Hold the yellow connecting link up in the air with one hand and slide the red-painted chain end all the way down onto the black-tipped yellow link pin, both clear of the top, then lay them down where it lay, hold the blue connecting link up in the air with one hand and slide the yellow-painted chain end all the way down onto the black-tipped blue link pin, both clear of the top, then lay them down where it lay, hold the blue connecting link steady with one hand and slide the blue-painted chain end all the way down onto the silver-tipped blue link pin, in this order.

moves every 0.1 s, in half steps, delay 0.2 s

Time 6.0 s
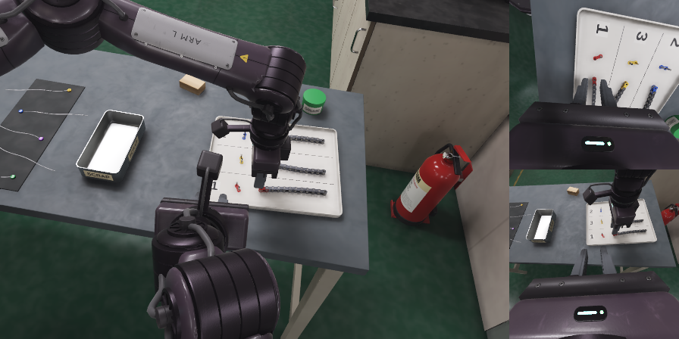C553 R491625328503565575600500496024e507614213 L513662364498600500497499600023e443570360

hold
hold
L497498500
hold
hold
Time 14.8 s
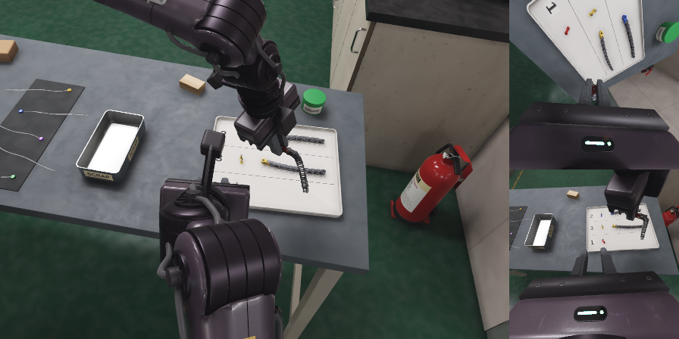C553 R491625335503565576600500496024e507613219 L519634363532594510561471573009e425552369

L437492487503552524500e494478492
L436494488501552525500e499480489
L437494484501550525500
L439494478503548524500
L451494465502542518500
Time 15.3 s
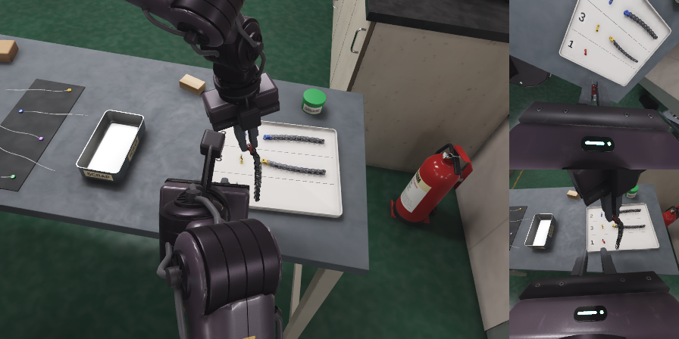C553 R491625335503566575600500496024e507613219 L503631360515599500594486531009e420545368

L466496454502532513500
L480496450502518507500
L492498455500508503500
L497498473500504500500
L498500490
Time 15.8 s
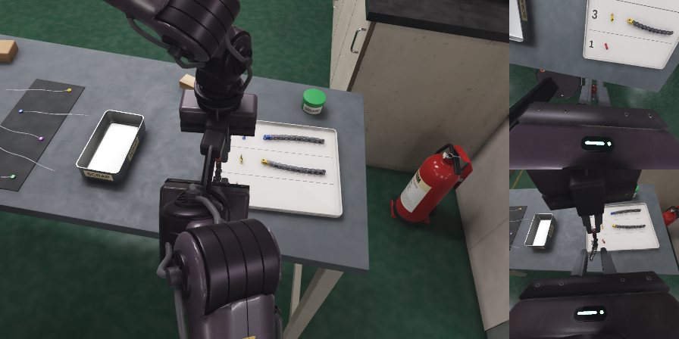C553 R491625335503566575600500496024e507613219 L492630350500600500600500498009e420541365

hold
hold
hold
hold
R500506508500496500500
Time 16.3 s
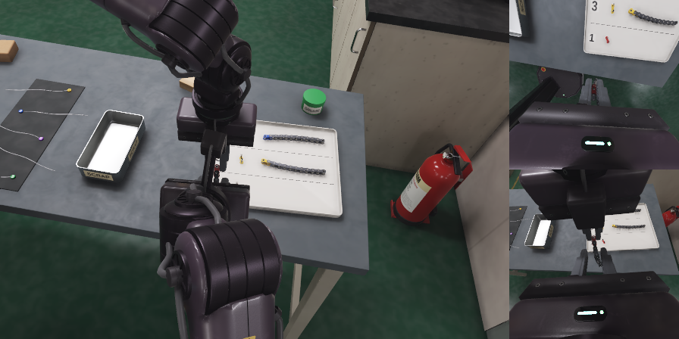C553 R491625335503566575600500496024e507613219 L492630347500600500600500496009e421541364

R501514520500490500500
R500516524500488500500 L499498499
R500516524500490500500
R500512518
R498506511
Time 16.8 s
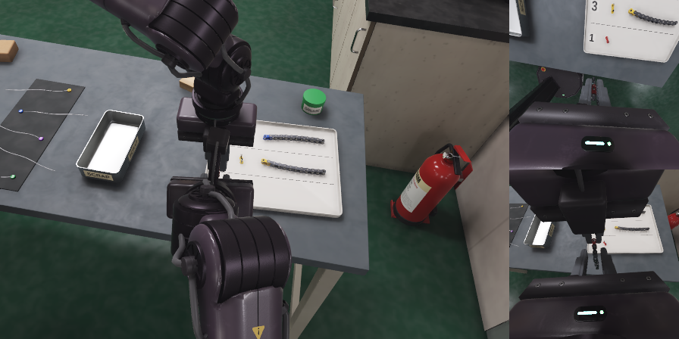C553 R492628339499566575600500502024e506613221 L492630347500600500600500496009e421541364

R497502503
hold
hold
R499500499500498500476
hold
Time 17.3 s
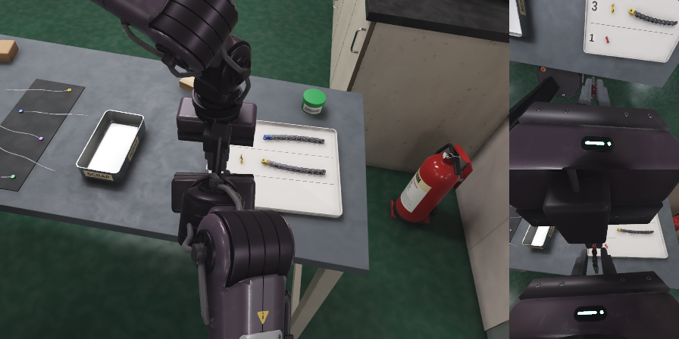C553 R492630342497566575600500504024e505614223 L492630347500600500600500496009e421541364

hold
hold
hold
hold
hold
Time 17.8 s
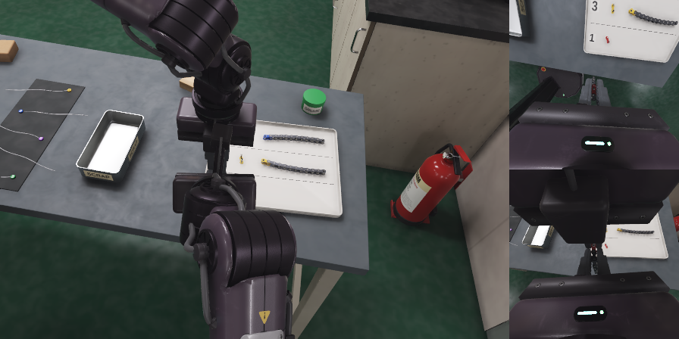C553 R492630342497566575600500505009e505614223 L492630347500600500600500496009e421541364

hold
L499498499500500500511
hold
hold
hold
hold
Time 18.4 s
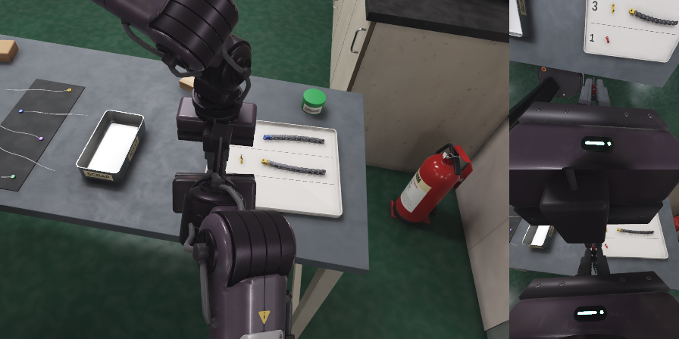C553 R492630342497566575600500504009e505614223 L492630347500600500600500496009e421541364

R500498497
L499500501
L498500520
L501502541500500500496
L506512553497498500500e502508504
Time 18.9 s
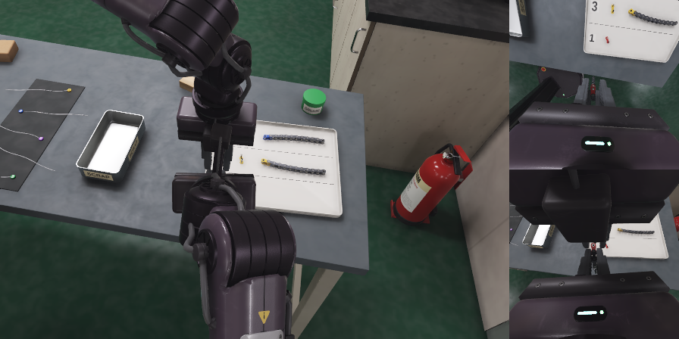C553 R492630342496566575600500505009e505614223 L492630347500600500600500496020e421541364

L511524560494496500500
L516538563490496499500
L519548565489494498500e521552519
L521552567487492499500e528558514
L522552565487492499500e536562508
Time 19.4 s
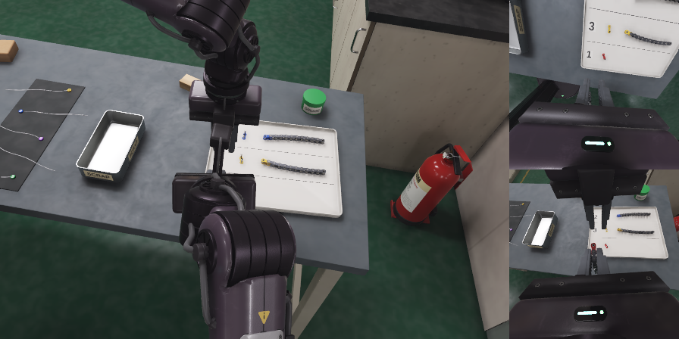C553 R492630342497566575600500505009e505614223 L495635362500600495600500498016e422545367

L522552565489492498500e543564500
L521556561489492498500
L519560551487492499500
L512562540487492499500e554576476
L507554519491494498500e536568484
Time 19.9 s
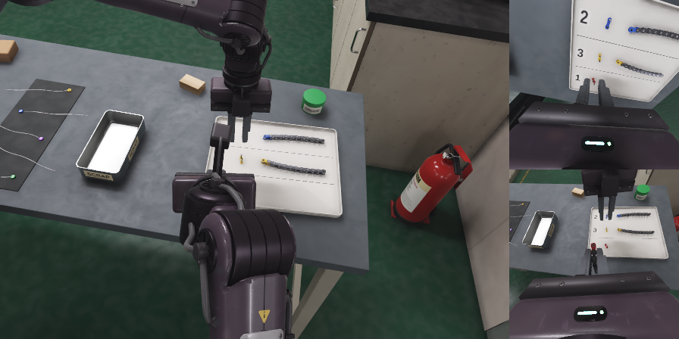C553 R492630343497566575600500505009e505614223 L501651381501598482600500506016e430561369

L500540503494496498500e519546490
L497518497e511520494
Le509510492
hold
hold
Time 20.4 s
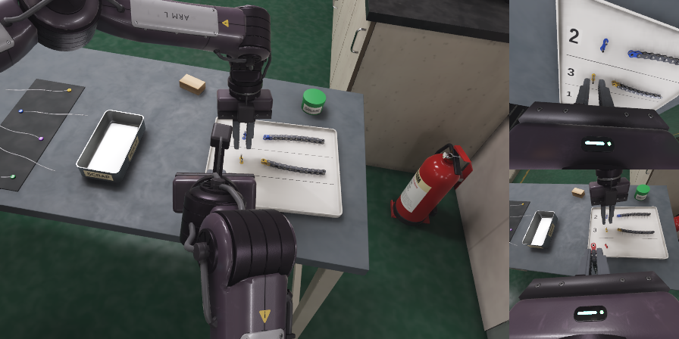C553 R492630343497566575600500505009e505614223 L503664387503597474599500510016e437574366

hold
hold
L495498493
hold
L497498495
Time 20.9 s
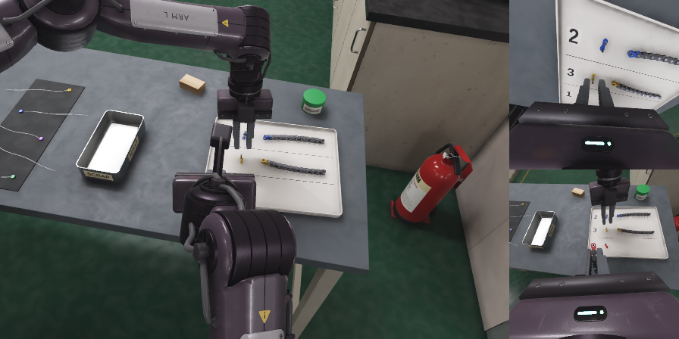C553 R492630343497566575600500505009e505614223 L504664387503597474599500510016e437574366

hold
hold
L496502496
L496516496
L496532496
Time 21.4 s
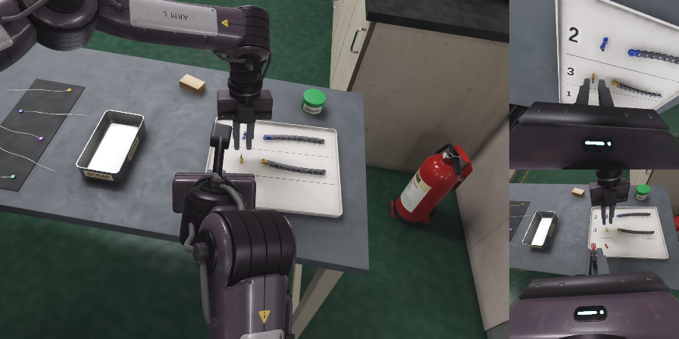C553 R492630342497566575600500505009e505614223 L504664387503597474599500510016e437574366

L496534496
L497524495
L497512495
hold
hold
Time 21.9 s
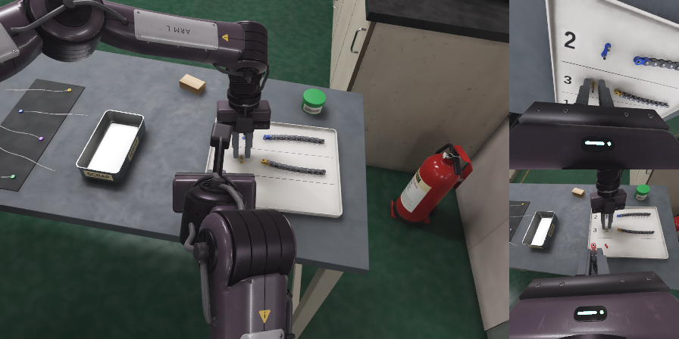C553 R492630343497566575600500505009e505614223 L503672387503597474599500510016e438578366

L496496496
L494496498500500500484
hold
hold
hold
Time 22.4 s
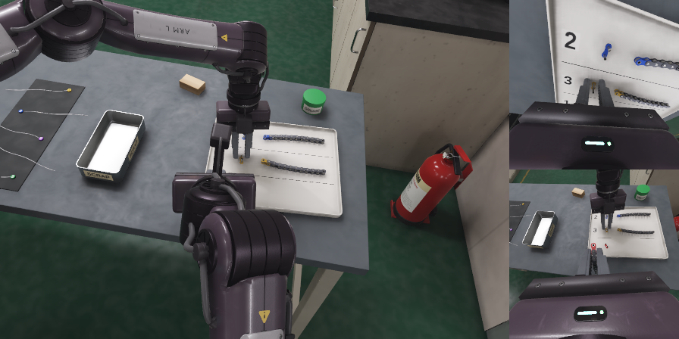C553 R492630343497566575600500505009e505614223 L503671387503597474599500510016e438579366

hold
hold
hold
hold
L495474493
L495448488500502500500
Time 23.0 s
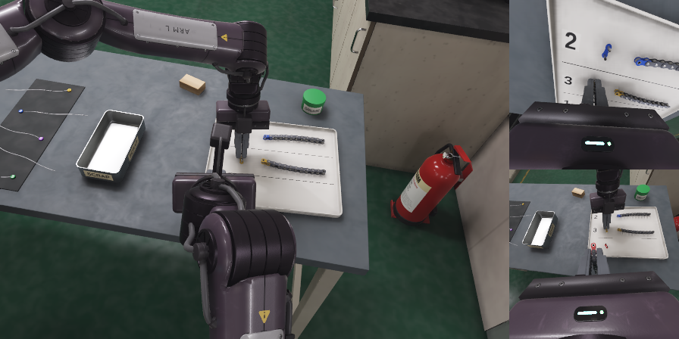C553 R492630343497566575600500505009e505614223 L503671387503597474599500510002e438578366

L488430471500510500500
L483422453500518500500
L480414444500522500500
L477412439499524501500
L478414438499524501500
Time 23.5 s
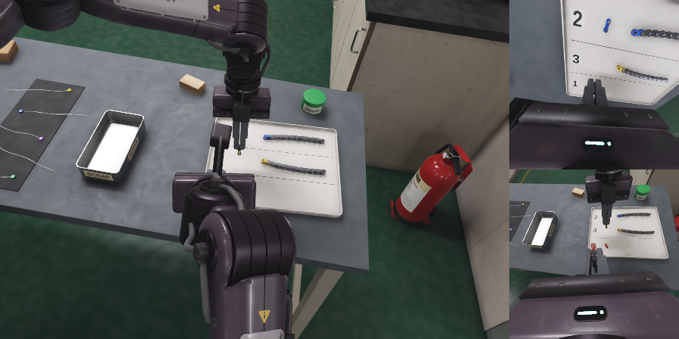C553 R492630343496566575600500505009e505614223 L501655380501597474600499501002e432568369

L481420435499524501500e492446485
L480438432500518503500e492452485
L482462433501512501500e491464489
L485482441500508500500e491482495
L487494451e496496499
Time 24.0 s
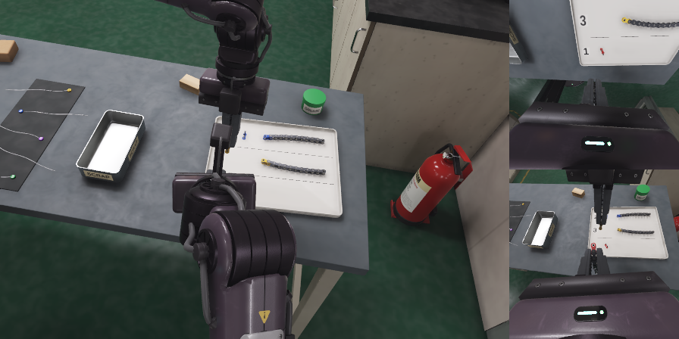C553 R492630342496566575600500505009e505614223 L496635363495597475598500481002e426553369

L491498471
L497498489
hold
hold
hold
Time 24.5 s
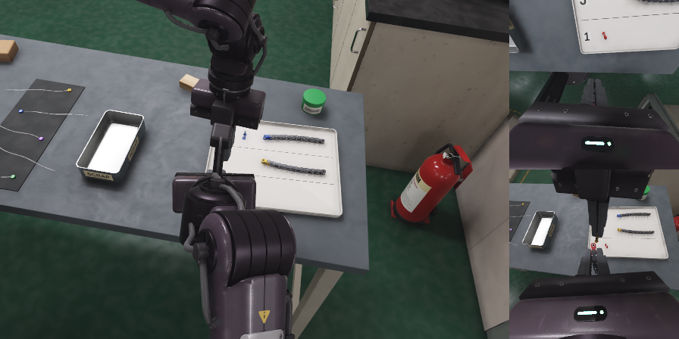C553 R492630343497566575600500505009e506614223 L494634355495597475598500478002e423550369

hold
hold
L499500499
hold
hold
hold
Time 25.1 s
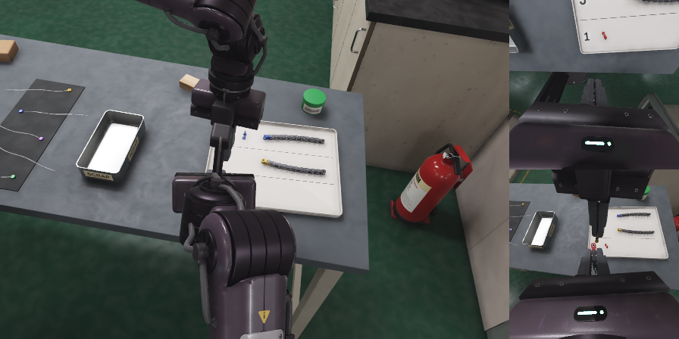C553 R492630342497566575600500505009e505614223 L494634355495597475598500478002e423550369

R500498506
R504498514497500500500
R502498518496500499500
R501498517496500499500
R502498513496502499500
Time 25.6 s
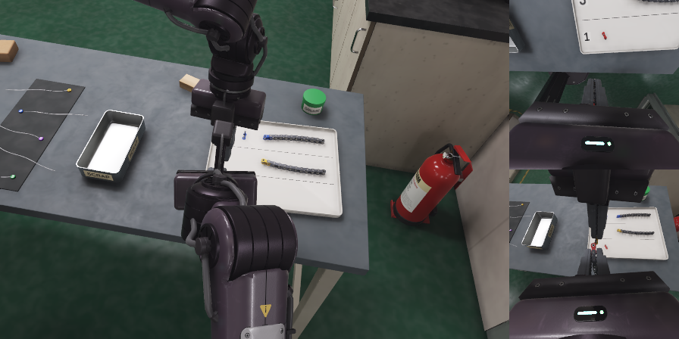C553 R493630344496566575600500505009e506613225 L494634355495597475598500478002e423550369

R502500510
R500500503500500500500
R500498497
hold
hold
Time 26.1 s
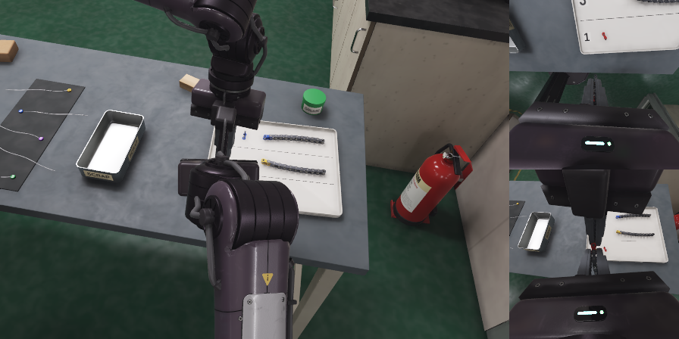C553 R493631348497569573600500504009e505611230 L494634355495597475598500478002e423550369

hold
hold
hold
hold
hold
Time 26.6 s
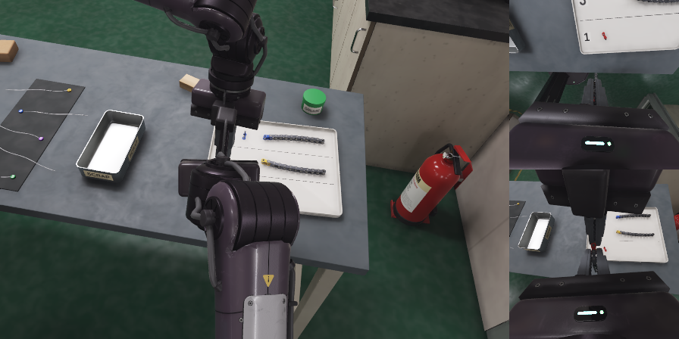C553 R493631348497569573600500504009e505611230 L494634355495597475598500478002e423550369

R500502497
R500506497
hold
R498502496
hold
